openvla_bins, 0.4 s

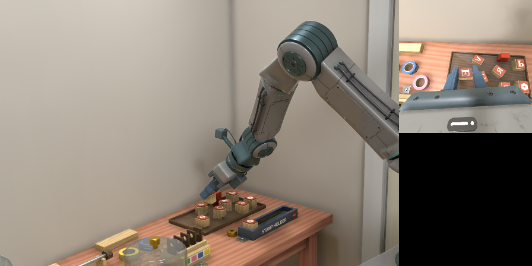R 26 155 1735, -55 62 57, 56 -23 79, 30. Camera 686, -3 -97 -25

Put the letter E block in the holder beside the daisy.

144 130 119 131 184 144 2
